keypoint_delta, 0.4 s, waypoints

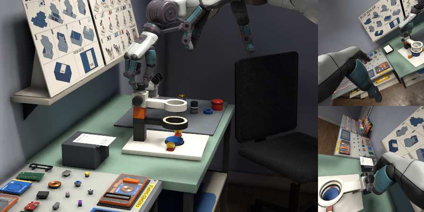R -58 447 1693, 0 100 0, -74 0 -68, 15, tips 21 34 153, 24 82 154, 9 56 87. L 150 236 1269, 0 100 0, 98 0 -22, 119, tips 22 14 152, 30 -130 154, 6 -130 154. Base. Camera 662, 0 30 96, 100 -1 0

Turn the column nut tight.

R501499500503500503496500497t489499500i511502500m500500500 L501500500 B500500500
